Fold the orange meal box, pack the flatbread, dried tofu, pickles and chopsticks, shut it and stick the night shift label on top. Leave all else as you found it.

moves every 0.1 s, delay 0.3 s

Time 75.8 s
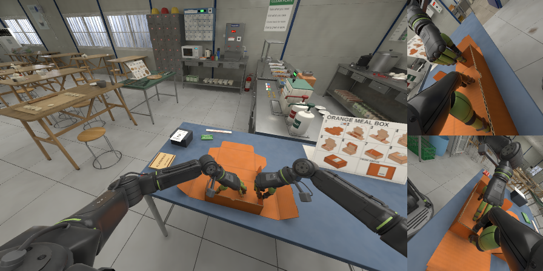C537 R563642328498600495405499530000t517536624i518549625m507544563r490542556l478541551e614586257 L531653337502600509401501512096t515512623i521395625m505392624r487393622l472396602e437603312

Rt499494500i498517500l501498505 Lt501492502i500496498m501523503
Rt499500500i499506499m500500506r500499506l501499503 Li500495498
Rt499503500i500499500m500500505l501498505 Lt501492502
Rm500500505r500499505l500499504 Lm501523503
R500491501500499500500t500495500i500504500m500500502r500500502 Lt501494502i500499500
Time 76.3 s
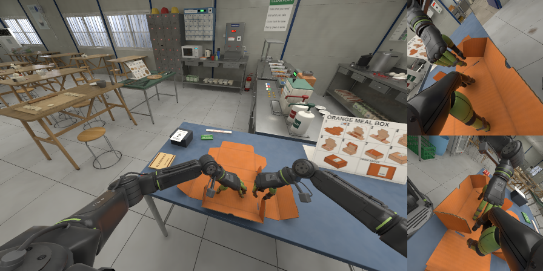C537 R563642328498600496404500530013t516526624i515566625m507543568r490541559l478541553e614586257 L531652337503600509401502512096t515511623i522396625m505393625r487393622l472396602e437603312

R504475502501497499500i500505500m500500502r500500502 Lt501495501
R508466510501497499500l501500501 Lt501496501
R509471523 Lt500497500
R510482535502499500500 Lt500498500m501523502
R510491541507500498500
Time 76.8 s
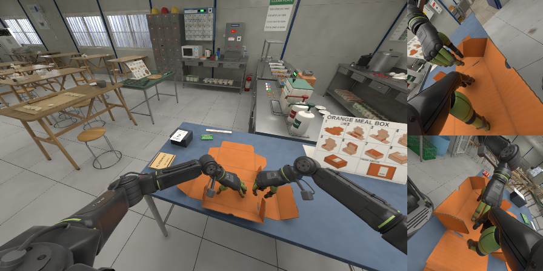C537 R564638329499600496404500528016t515525624i515569625m507543573r490540565l478539559e615584258 L531652337503600509401502513096t515510623i521394624m504394625r487393622l472396602e437603312

R509496543510500497500 Lt501497500
R509497542511500497500e482494521 Lm501522502
R510497543512500496500e481492521
R510498543512500496500e477493522
R507505534510500497500t500505500i500495500e478498518
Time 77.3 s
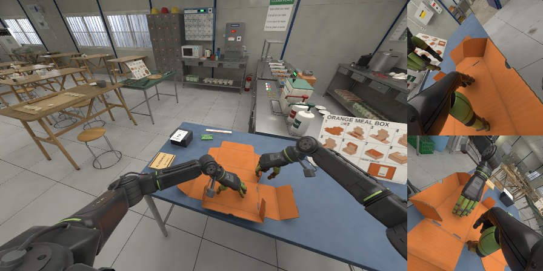C537 R570629347501600505403500526019t515523624i515570625m507543574r490540566l479539559e608580269 L531652337503600509401502513096t515511623i521394624m504394625r487393622l472396602e437603312

R503520517e484506510 Lm501522502
R501527505502501499500t500505500i500495500
R500522500t500504500i500495500
R499513500t500504500i500495500
R499508500t500504500i500495500
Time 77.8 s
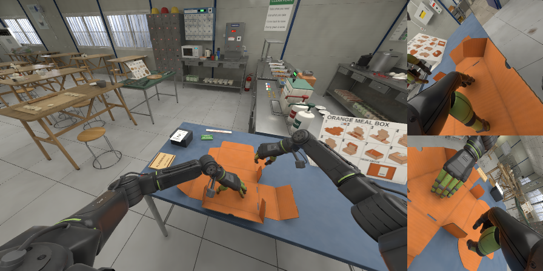C537 R575632366505598521403500526014t515526624i515567625m507543574r490540566l479539559e597578279 L531652336503600509401502513096t515511622i521394624m504394625r487393622l472396602e437603311

R499505500t500504500i501495500 Lm501521502
Rt500504500i501495500
R499500499t500504500i501495500
Rt499504500i500495500
Rt499504500i500495500
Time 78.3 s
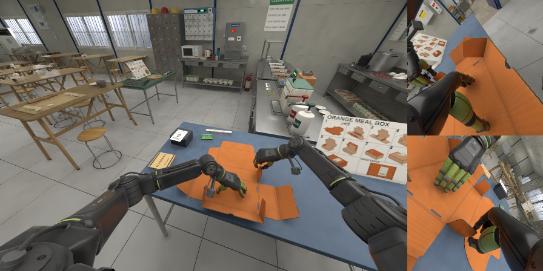C537 R575640366506597522404500527005t515532624i516560626m507543574r490540566l479539559e594581279 L531652336503600509401502513096t515510622i521394624m504394625r487393622l472396602e437603311

Rt500504500i501495499
Rt500504500
Rt501504498i501494498
Rt502513495i502485495m500500498r500500498l500501498
R498499499t503522490i504476489m500500497r500500497l501500497
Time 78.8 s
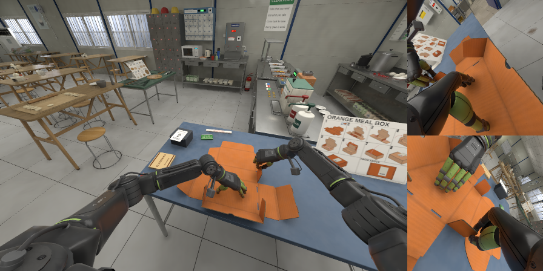C537 R575640366506597522404500527000t515537624i516553626m507543574r490540566l479539559e595581279 L531652336503600509401502513096t515510622i521394624m504394625r487393622l472396602e437603311

Rt503525489i505475487m500500497l501500497
Rt503525489i505475487m500500497r500500497l501500497 Lt502498501m501520502
R499499499i505476488m500500497r500500497
Rm500500497l500500498
Rm500500497r500500497l500500498
